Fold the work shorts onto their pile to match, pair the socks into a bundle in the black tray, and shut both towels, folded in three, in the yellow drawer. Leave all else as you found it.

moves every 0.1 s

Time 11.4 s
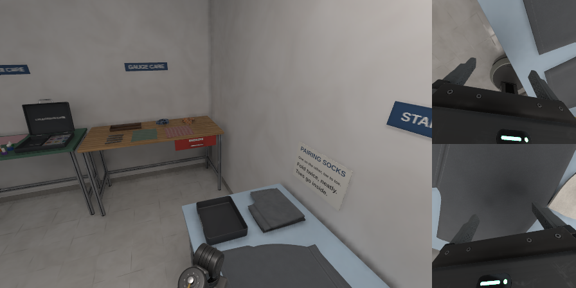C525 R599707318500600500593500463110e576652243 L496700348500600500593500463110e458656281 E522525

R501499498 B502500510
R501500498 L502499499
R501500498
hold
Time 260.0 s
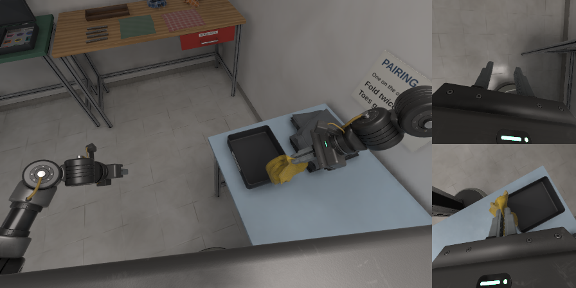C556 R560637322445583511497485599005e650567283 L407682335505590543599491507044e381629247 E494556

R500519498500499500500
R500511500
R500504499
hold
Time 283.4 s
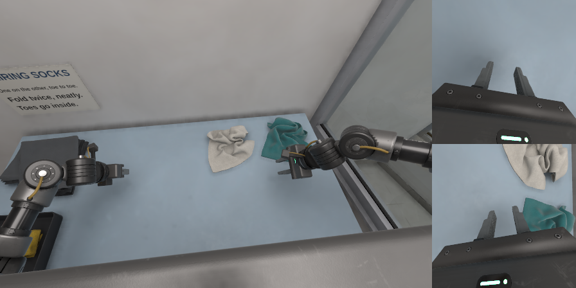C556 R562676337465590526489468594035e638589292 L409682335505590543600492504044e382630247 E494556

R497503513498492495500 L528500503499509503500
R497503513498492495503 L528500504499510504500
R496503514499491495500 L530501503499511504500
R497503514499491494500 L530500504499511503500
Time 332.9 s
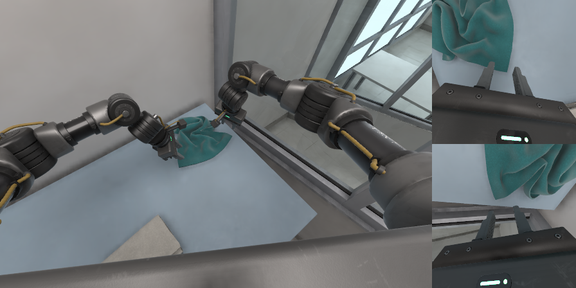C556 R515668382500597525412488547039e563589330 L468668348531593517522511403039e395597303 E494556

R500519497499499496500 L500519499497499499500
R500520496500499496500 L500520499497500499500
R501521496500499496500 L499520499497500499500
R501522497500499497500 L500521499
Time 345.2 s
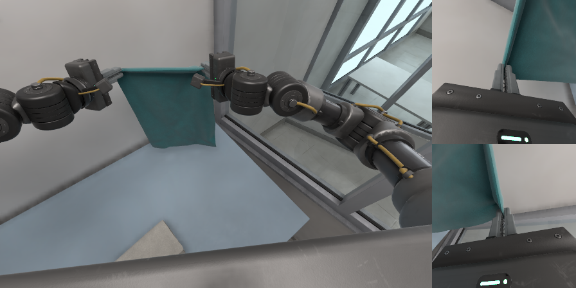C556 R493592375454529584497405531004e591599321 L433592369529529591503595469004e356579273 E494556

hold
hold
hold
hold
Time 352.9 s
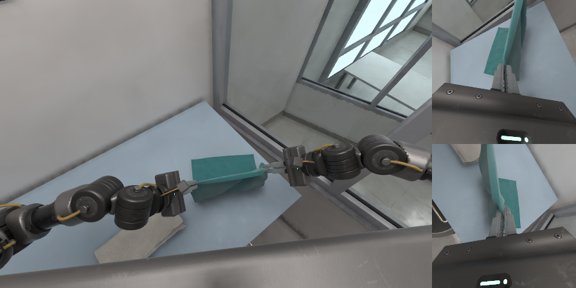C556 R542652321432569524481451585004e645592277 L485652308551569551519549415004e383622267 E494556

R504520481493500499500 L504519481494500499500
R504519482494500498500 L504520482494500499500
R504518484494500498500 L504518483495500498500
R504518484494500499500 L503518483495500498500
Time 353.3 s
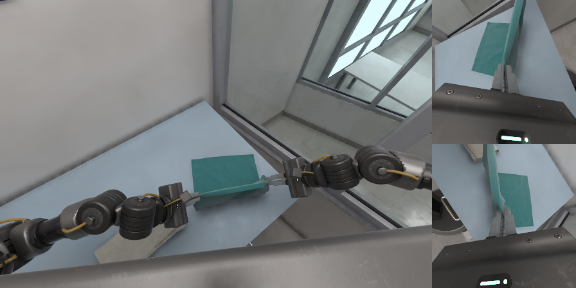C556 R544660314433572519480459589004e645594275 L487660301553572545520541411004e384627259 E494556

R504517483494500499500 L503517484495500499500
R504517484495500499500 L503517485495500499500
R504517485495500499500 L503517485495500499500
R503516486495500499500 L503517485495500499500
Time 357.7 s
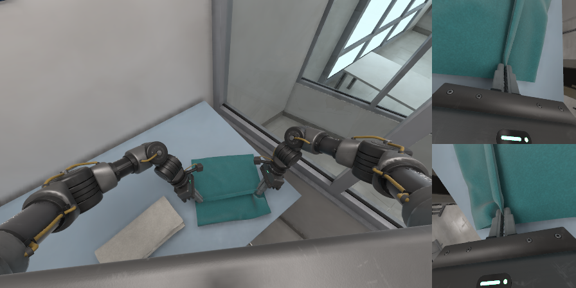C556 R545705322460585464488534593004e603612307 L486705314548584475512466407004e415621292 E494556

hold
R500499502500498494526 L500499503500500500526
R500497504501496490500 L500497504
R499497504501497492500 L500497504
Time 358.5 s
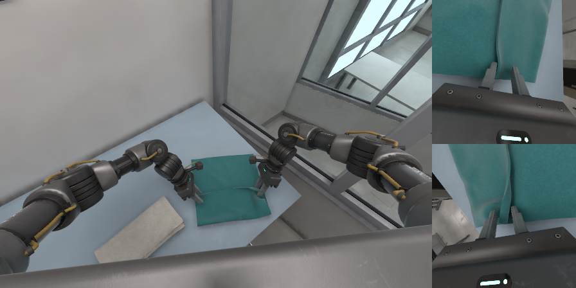C556 R545705323470588464488534593030e599611310 L486705316548584475512466407030e415620293 E494556

R498496515501501504500 L498496515502501504500
R497494521502501504503 L497494520502501504503
R497491523503501503504 L497491522503501504504
R497488522504500502500 L496489522504501503500
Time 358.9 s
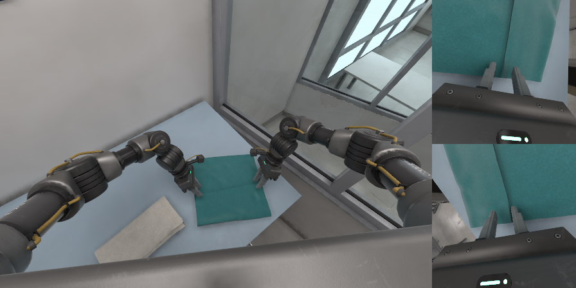C556 R544702331465588467488531594034e598609312 L485702324542588477512470405034e418617297 E494556

R498485522505500500506 L496485523505501503500
R498481523507500500500 L496481523506500503500
R498479523507500499500 L496478523507500502504
R498478523507500499500 L496478522507500502500
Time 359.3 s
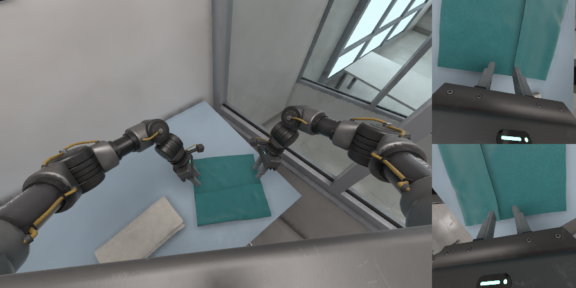C556 R544694341466591475488522597036e599605314 L483694333539591485513478403038e417612302 E494556

R497477524507499499500 L496478524507501502500
R497478525507500500500 L495479525506500502500
R497480526507500500503 L495480526506500502500
R498483525506500500500 L495482524505500502500
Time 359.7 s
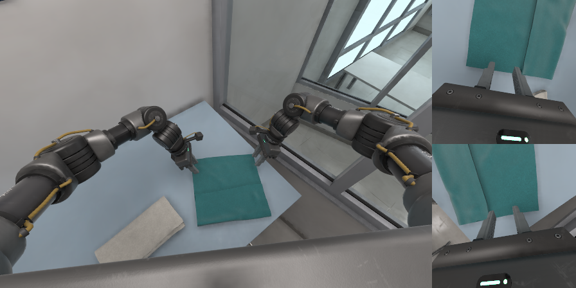C556 R543686351467593484487513598037e600600317 L481686343537593493513487402038e416606305 E494556

R497483524505500500500 L496483524505500501500
R498485522504500499500 L496485522504500501500
R497487520503500499500 L497487521503500501503
R498489519503500500500 L497488519503500501500
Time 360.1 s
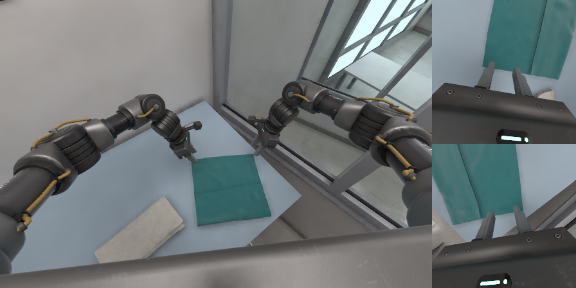C556 R542680360467594489487508599039e598595321 L480680352535594498513493401038e417601309 E494556

R498490517503500500500 L498490517503500501500
R499493511 L499494510
L500497504
hold
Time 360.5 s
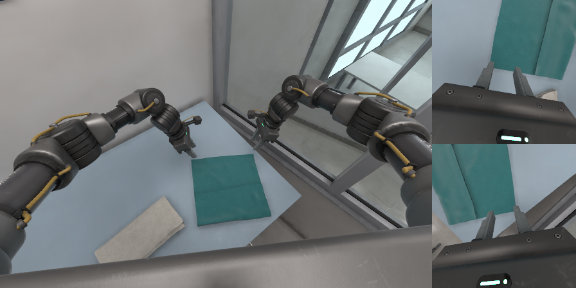C556 R541678364467594491487505599039e596593323 L479678356534594499513495401041e418598311 E494556

hold
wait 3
R500502500 L500502500
R500508500e501506501 L500508499e499506501
R500516499e501514501 L500516499e499514501
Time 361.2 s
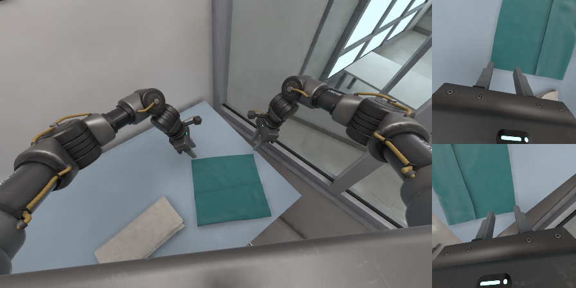C556 R541678364467594491487505599039e596593323 L479678356535594500513495401041e418598311 E494556

R500523500e500522500 L499524500e500522500
R500528501e498525499 L500528501e502524499
R500526500e499524500 L500526500e502524500
R500523500e500522500 L500522500e500522500
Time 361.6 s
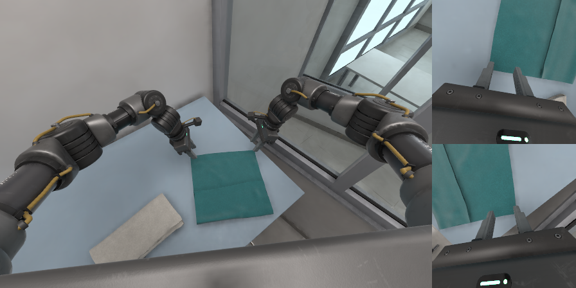C556 R541680363467594491487506599039e595593322 L479680356534594499513495401041e419599310 E494556

R500521500e501521500 L500520500e500522500
R500522499e500522500 L500522499e500522500
R500520500e501522500 L500521500e500522500
R500518500e502521500 L500519500e498521501
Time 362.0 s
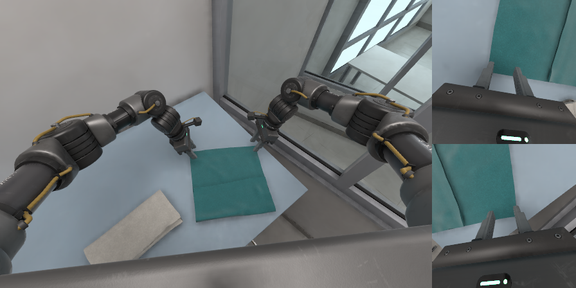C556 R541679364467594491487505599039e595593323 L479679356534594500513495401041e419599311 E494556

R500512500e503516500 L500512500e498516501
hold
hold
hold
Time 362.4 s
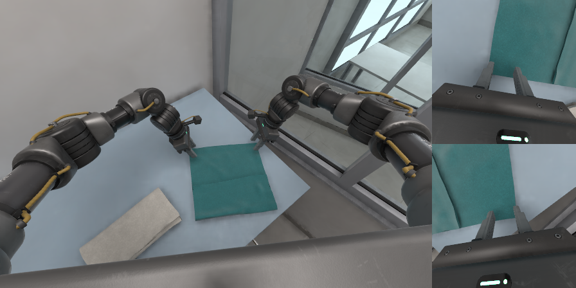C556 R541677364467594491487505599039e596593323 L479678356534594500513495401041e418598311 E494556

hold
hold
R500502502 L499501503500501500500
R499503504500501500500 L499502507
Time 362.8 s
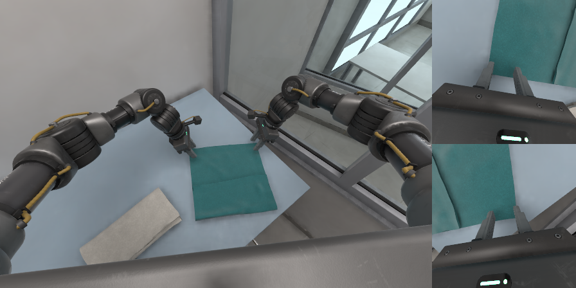C556 R541678364467594491487505599039e596593323 L479678356534594499513495401041e418598311 E494556

R499503506500502501500 L499503509500501500500
R500505507500502501500 L499505509500501500500
R500508506500502500500 L499507508
R500510504 L499509506500501500500
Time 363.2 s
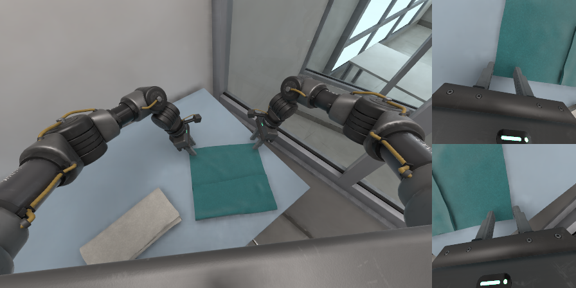C556 R541680366466594491490505599039e593593324 L479680360535594499511495401041e423596313 E494556

R499509501 L499510502
R500508500 L500508500
R500505500 L500505500
hold
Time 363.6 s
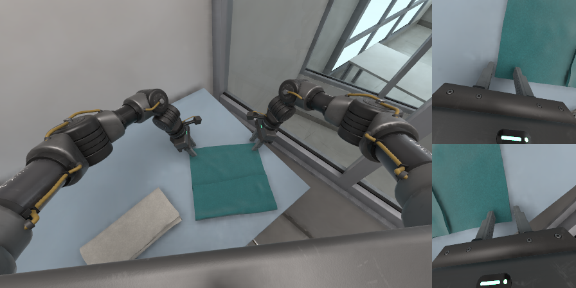C556 R541683367466594492490505599039e591595324 L479683360534594498511494401041e425597313 E494556

hold
hold
R500501499 L500501499
R499502499 L501502499
R499503499 L501502500
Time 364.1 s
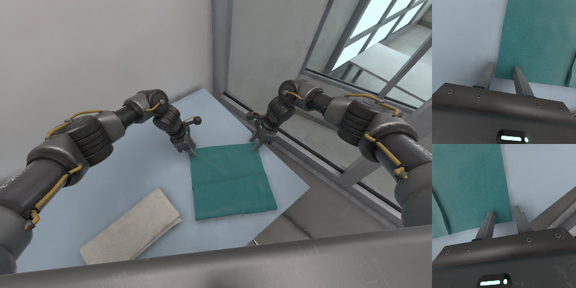C556 R541684367466594492490505599039e591595324 L479684360534594499511495401041e426597313 E494556

R499503500 L501502500
R499503500 L501503500
R499503500 L501503499
R499503499 L501503500
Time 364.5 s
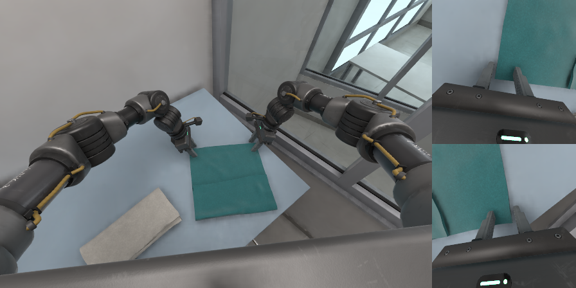C556 R540685367466594492490506599039e590595324 L479685360535594499511495401041e427598313 E494556

R499503499 L500503500
R499503499 L501503500
R499503500
R500503499500500500493 L500502499500500500491
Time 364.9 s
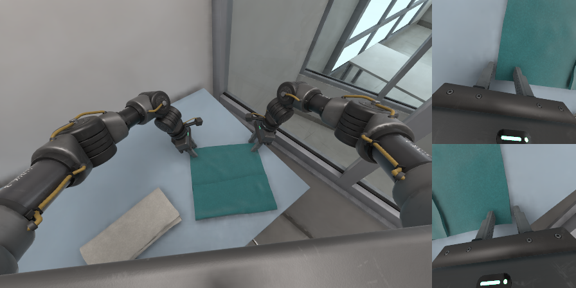C556 R540685367466594492490505599039e589596324 L479685361534594499511495401041e428598313 E494556

R500503497 L500502497
R500503496500500500485 L500502496500500500484
R501502495 L500502495
R501503496501500500491 L500503496500500500490
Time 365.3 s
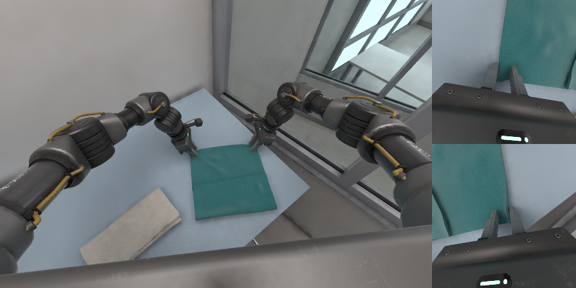C556 R540685366466594491490506599024e591596323 L480685359535594499510495401025e426599312 E494556

R501503495 L501503495500500500490
R500503496500500500493 L500503496500500500494
R501503495 L500502495500500500500
R501503496500500500495 L500503496500500500495
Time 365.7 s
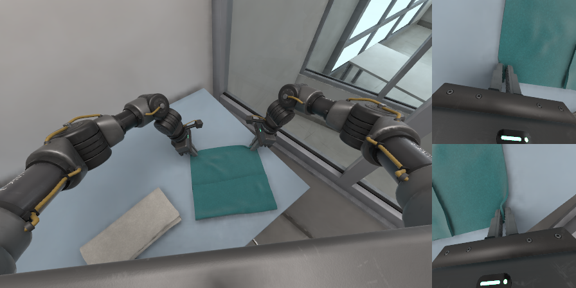C556 R540685364466594492490505599008e593597322 L480685358535594499510495401009e424600312 E494556

R501504497
hold
hold
hold
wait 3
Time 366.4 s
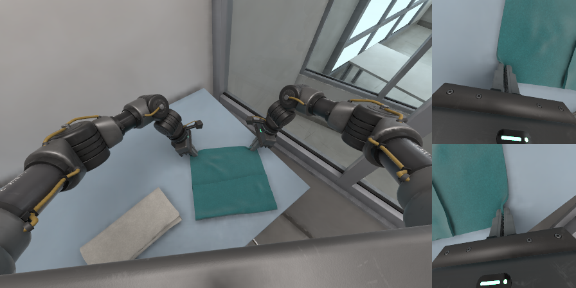C556 R540685363466594492490505599003e594597322 L480685357535594499510495401004e423600311 E494556

R501499495500500500500 L500499496501500500500
R502494492501500500500 L501494492502500500500
R502489490502500501500 L501490489502500500500
R502486490503500501500 L502487489503500500500
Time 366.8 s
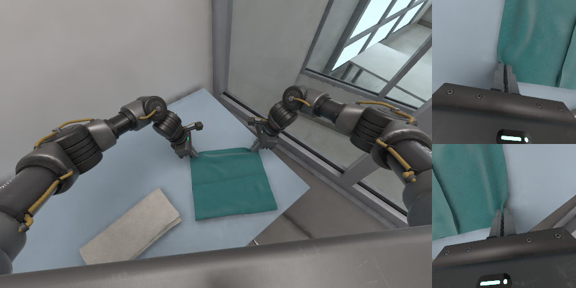C556 R541682360465594494490503599003e599597319 L480682353535594501510497401004e418601309 E494556

R502486489503500501500 L501486489503500500500
R502487489503500501500 L502487489503500499500
R502487489503500501500 L501487488503500499500
R502487488503499501500 L501487487503500500500
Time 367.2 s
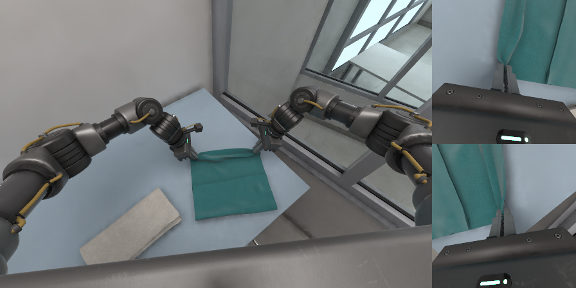C556 R541677356465593498490499600003e607596316 L481677350535593505511502401004e411602307 E494556

R502486487504499502500 L502486487504500500500
R502486486504500502500 L502486486504500500500
R503485486504500502500 L502486485504500499500
R502485485504499501500 L502485485505500499500
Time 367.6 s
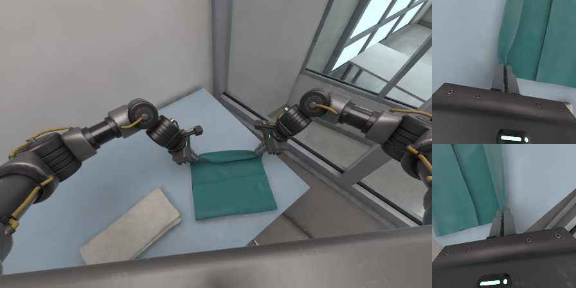C556 R542671350462592503490492599003e614596311 L482671343536593511511508401004e406603304 E494556

R502484486505499501500 L502484485505500499500
R502483485505500502500 L502483484505500500500
R503482484505500502500 L503482484505500500500
R503483483505499502500 L503482484505500500500e491493501
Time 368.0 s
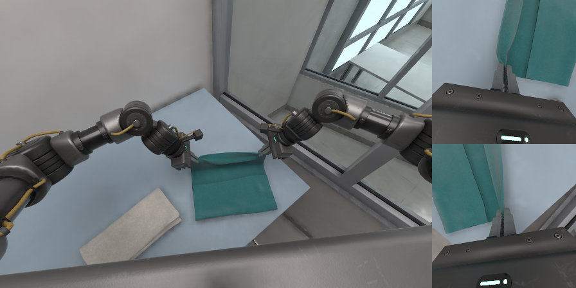C556 R543664344460591510490485598003e622594307 L483664337536591519511515402004e402603302 E494556

R502483483505499502500 L503483483506500499500e489488503
R502485482506499502500 L503485481506500499500e491490502
R502488480507499502500 L503489479507500499500
R503493478507499502500 L503493477507500500500
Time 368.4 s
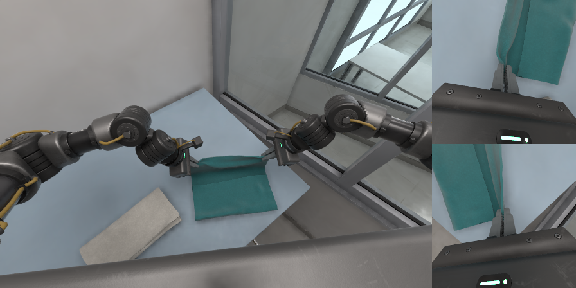C556 R544658336458589517489476596003e629592301 L484658329537589527512524404004e398600302 E494556

R503501478507499502500 L504501476507500500500
R503507479507499502500 L504506478508500500500
R503512480507500502500 L503512480508500500500
R503513482507500502500 L502514481507500501500
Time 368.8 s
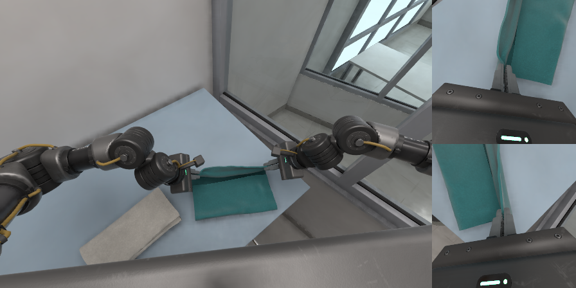C556 R545661328455586525489467594003e635594292 L485661320537586536512534407004e397606298 E494556

R503514482507499502500 L502515482506500501500
R503514483506499501500 L503514482506500500500
R502514483505500501500 L503514482505500500500
R502513484505500501500 L502513483505500500500
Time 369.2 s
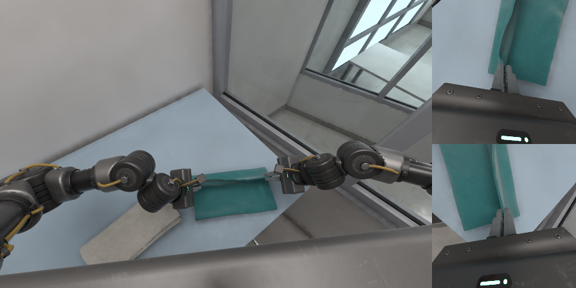C556 R546667321454583532489459591003e639598282 L486667313536583542511541410004e396614290 E494556

R503514484504500501500 L502513484504500500500e492524467
R503513485504500501500 L502512484504500500500
R502512485504500500500 L502511485504500500500
R502511485503500500500 L502511485
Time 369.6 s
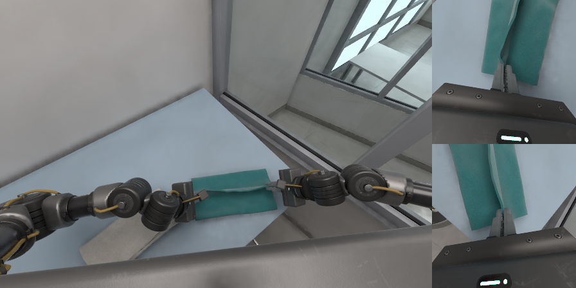C556 R547672315453581536489454588003e641601273 L487672307536581546511545412004e393623277 E494556

R502511486503500500500 L502510487503500500500
R502511488 L502509488503500500500
R502512488502500501500 L501510489503500500500
R501511488502500501500 L501510490
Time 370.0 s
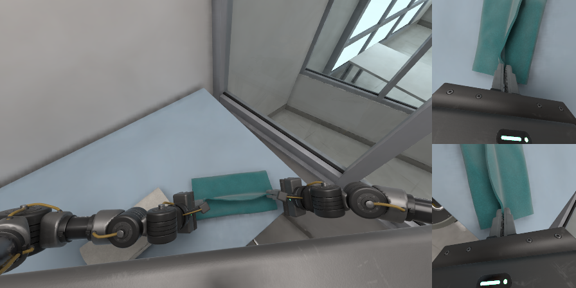C556 R548677310453580538489452587003e642603267 L488677301536580548511548413004e391626271 E494556

R502511488502500500500 L501511490502500500500
R501510489e500504491 L502510491502500500500
R501506493501500500500e500502495 L501506495
Re500500498 L500502499
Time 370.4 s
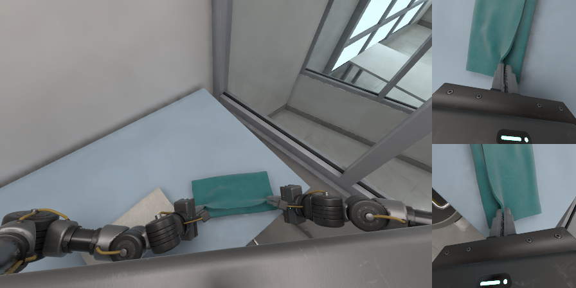C556 R549680306453579539489451586003e642605263 L488680298536579550511550414004e393628269 E494556

hold
hold
hold
R500500500
R500499500499500500525 L501498500499500500524
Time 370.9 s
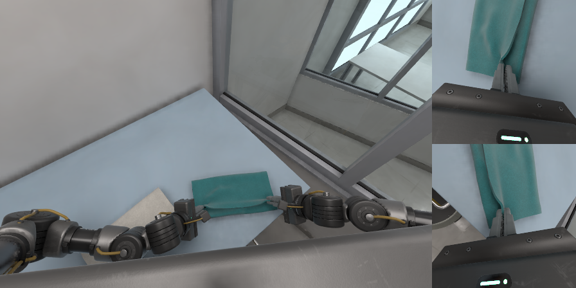C556 R549680306453579539489451586003e642605263 L488680298536579550511550414004e393628269 E494556

R500498499498500500500 L501497500498500500500
R500495499498500500500 L500495500498500500500e496496505
R500493499 L499493499e496496505
R500493499499500500500 L499492499499500500500
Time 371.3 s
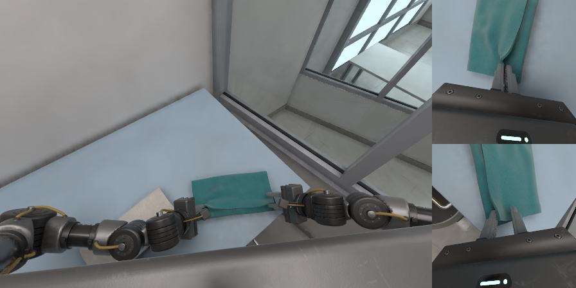C556 R549678306453580537489452587028e643604264 L489678298536580548511548413004e392627270 E494556

R500495499 L500494498
R501494497 L500494497500500500525
R502491493 L500492493499500500500
R503487491499500500503 L498487490
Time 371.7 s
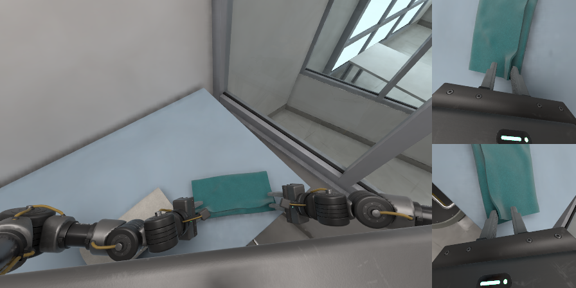C556 R549675304453580537489453588028e644602264 L489675297536580547511547412029e392627270 E494556

R502485492498500500500 L496484490498500500500
R501486495498500500500 L496486493e492492507
Le496484522
Le501478534
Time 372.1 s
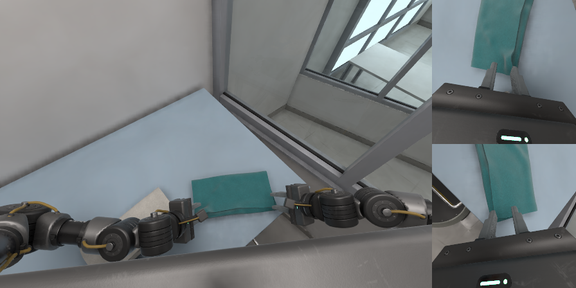C556 R550670302453581535489455589031e646598265 L487670294536581546511545412029e390624274 E494556

Le506476538
R500500500 Le510471544
L499499500500500500500e512469544
Le516469542
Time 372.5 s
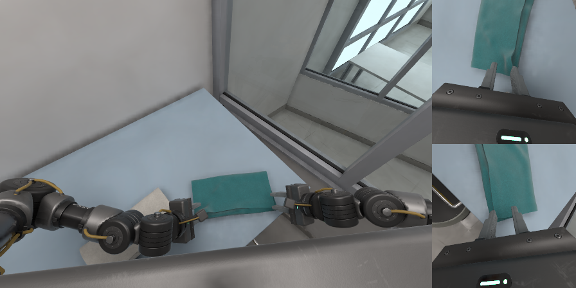C556 R550671302453581535489455589031e646599265 L487670294536581546511545411029e392615287 E494556

Le521466544
R500500501500500500503 L500501498499500500504e520474533
R500497501499500500500 L500498498499500499500e514476525
R499493502498500499500 L496494499498500500500e506480518
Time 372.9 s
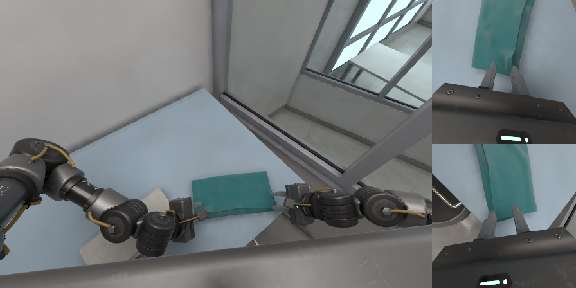C556 R550670302453581535489455589034e645598265 L487670294537581546512545411033e400603302 E494556

R499491502 L491493500498500500500e503481513
R499492502498500500500 L488492504498500501500e507480517
R500491504497500500500 L487492505497500501500e510475520
R499487508497500500500 L486489507496500500500e508464519
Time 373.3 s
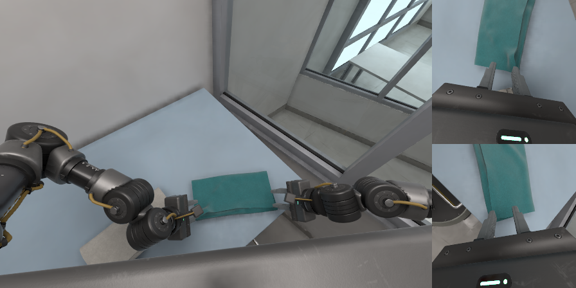C556 R550667303453582533489458590034e646596269 L485666295537582543511543410033e403595308 E494556

R499484511496500499503 L482486511496499500504e499458517
R499485513496500499500 L481486513496499501500e491464512
R498486516496500498500 L482487514496500501500e485469505
R499490515 L484490513497500500500e481475499
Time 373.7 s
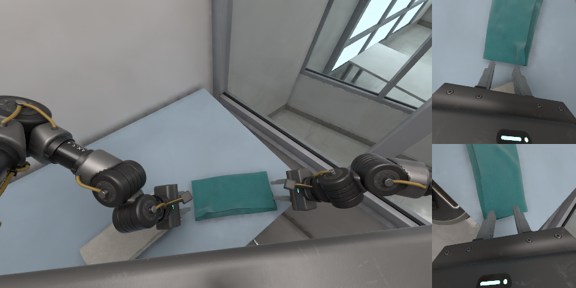C556 R549661309454584528489463592037e644593278 L478661300537584539512537408037e399581312 E494556

R500492515498501499500 L486492513498500500500e481478498
R500494514498501499500 L488493512498500501500e485484497
R499495512498500499500 L491495511498500501500e488488497
R499497507 L495497506
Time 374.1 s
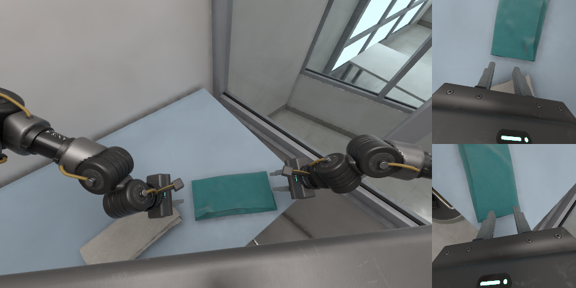C556 R549658315456586526489465593037e641591284 L473658305536586537512535407037e393574311 E494556

hold
L500500499
hold
L500500500
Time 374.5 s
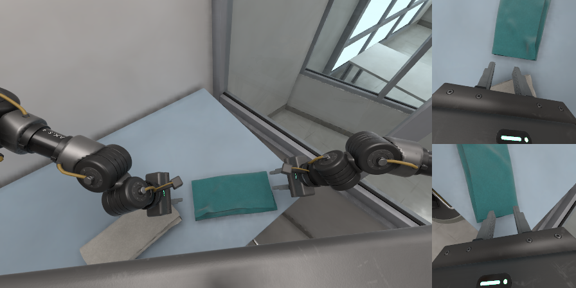C556 R549658315456586526488466593037e641591285 L472658305536586536512534407037e392574311 E494556

B498500506
B494500517
B489500533
R499499499 B484499547
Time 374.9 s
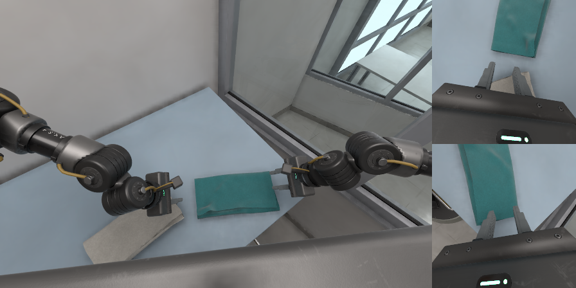C556 R549658315456586526488466593037e641591284 L472658305536586536512534407037e392573310 E494556

L498499498 B479499560
R498499499 B476499568
B475498573
L500500499 B474498578
